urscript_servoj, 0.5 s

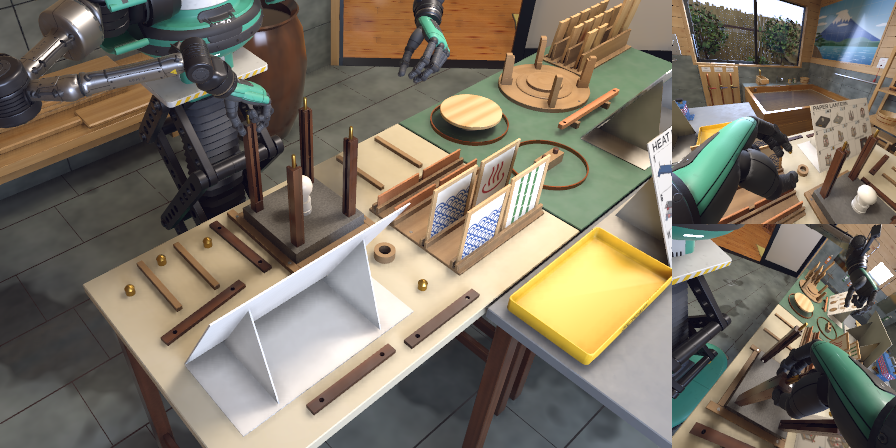R joints 76 66 -74 132 103 -63 -29, 309 -89 264, -2 -1 -100, -2 100 -1, 17, tips 16 34 124, 22 67 124, 3 66 123, -10 40 66, -21 39 59. L joints -20 68 26 119 110 -45 9, 435 255 321, 6 -72 -69, -97 14 -22, 28, tips 15 -26 124, 24 -68 125, 6 -68 126, -10 -40 66, -22 -39 59. Torso joints 325. Base. Camera 1241 -667 980, -55 49 -67, 66 75 1
servoj([1.3259, 1.1493, -1.2840, 2.3099, 1.8016, -1.1017, -0.5088]) # right
rq_move(210) # right
set_thumb([0.016, 0.034, 0.124]) # right
set_index([0.022, 0.067, 0.124]) # right
set_middle([0.003, 0.066, 0.123]) # right
set_ring([-0.010, 0.040, 0.066]) # right
set_little([-0.021, 0.039, 0.059]) # right
servoj([-0.3543, 1.1905, 0.4583, 2.0850, 1.9270, -0.7795, 0.1505]) # left
rq_move(181) # left
set_thumb([0.015, -0.026, 0.124]) # left
set_index([0.024, -0.068, 0.125]) # left
set_middle([0.006, -0.068, 0.126]) # left
set_ring([-0.010, -0.040, 0.066]) # left
set_little([-0.022, -0.039, 0.059]) # left
set_torso([0.325])
set_base([0.000, 0.000, 0.0000])

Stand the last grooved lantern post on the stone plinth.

servoj([1.3003, 1.1513, -1.2995, 2.3082, 1.7737, -1.0807, -0.5203]) # right
rq_move(249) # right
set_thumb([0.016, 0.049, 0.119]) # right
set_index([0.022, 0.060, 0.123]) # right
set_middle([0.004, 0.060, 0.121]) # right
rq_move(182) # left
set_thumb([0.015, -0.025, 0.124]) # left
set_ring([-0.010, -0.040, 0.067]) # left
set_little([-0.021, -0.039, 0.059]) # left
